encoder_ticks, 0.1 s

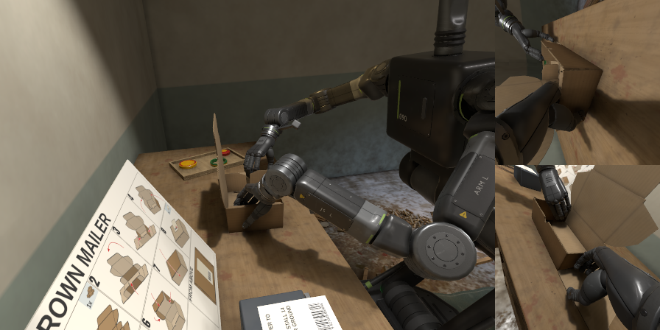R joints 49 61 -56 110 76 -43 3, 472 -187 832, 1 24 -97, 77 62 17, 41, tips 15 19 124, 21 75 125, 4 74 125, -13 76 122, -27 78 109. L joints 45 25 -38 95 58 -68 -77, 560 78 828, 62 -1 -78, 19 97 13, 2, tips 19 -44 122, 20 -62 124, 4 -60 124, -12 -57 120, -27 -61 109. Torso joints 249. Base. Camera 595 757 1277, -7 -92 -39, -99 10 -6
2605,2737,1410,3297,2913,1559,2083,41,15,19,124,21,75,125,4,74,125,-13,76,122,-27,78,109,2560,2336,1611,3126,2712,1273,1176,2,19,-44,122,20,-62,124,4,-60,124,-12,-57,120,-27,-61,109,249,0,0,2048

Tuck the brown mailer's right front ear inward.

2617,2688,1401,3308,2840,1534,2156,35,15,22,124,21,71,125,4,71,125,-13,72,122,-27,75,109,2558,2334,1606,3117,2711,1276,1169,0,19,-70,108,20,-46,118,5,-54,122,-12,-56,120,-27,-61,109,249,0,0,2048
